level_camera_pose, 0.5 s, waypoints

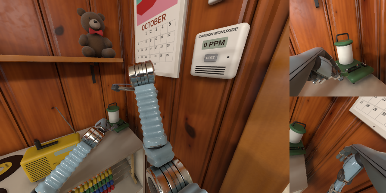R 2 213 438, 0 100 0, 16 0 99, 108, tips 16 23 126, 25 155 127, 7 155 127, -11 156 122, -28 156 103. L -232 416 552, 33 84 42, 53 20 -82, 0, tips 17 -77 127, 17 -101 127, 7 -72 69, -10 -65 58, -22 -62 50. Camera 491, 0 32 95, 100 0 0
R501553360500600500516500599108t500500500i500500500m500500500r500500500l500500500 L442604388533584542553520418000t500500500i500500500m500500500r500500500l500500500

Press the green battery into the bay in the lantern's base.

L446604405548570553571505430000t500491497i501509498m500501498l501500500
